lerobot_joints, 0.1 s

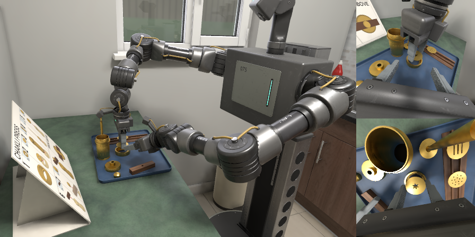R joints 102 34 -120 95 -66 8 -21, 550 -293 53, 0 0 -100, -16 -99 0, 50. L joints 71 3 -98 90 -14 -24 -99, 520 -219 77, 32 -82 -47, -93 -37 0, 84. Torso joints 667. Camera 867 647 577, -49 -78 -38, -86 51 5
{"right_j1.pos": 102.3, "right_j2.pos": 33.9, "right_j3.pos": -120.3, "right_j4.pos": 94.6, "right_j5.pos": -65.8, "right_j6.pos": 8.3, "right_j7.pos": -20.9, "right_grip.pos": 45, "left_j1.pos": 71.2, "left_j2.pos": 3.4, "left_j3.pos": -97.9, "left_j4.pos": 90.4, "left_j5.pos": -13.8, "left_j6.pos": -24.4, "left_j7.pos": -99.3, "left_grip.pos": 76, "t1.pos": 667.1}

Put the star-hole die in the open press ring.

{"right_j1.pos": 101.1, "right_j2.pos": 33.6, "right_j3.pos": -120.5, "right_j4.pos": 93.9, "right_j5.pos": -65.1, "right_j6.pos": 7.6, "right_j7.pos": -21.2, "right_grip.pos": 38, "left_j1.pos": 71.2, "left_j2.pos": 3.4, "left_j3.pos": -97.9, "left_j4.pos": 90.4, "left_j5.pos": -13.8, "left_j6.pos": -24.4, "left_j7.pos": -99.3, "left_grip.pos": 76, "t1.pos": 667.1}
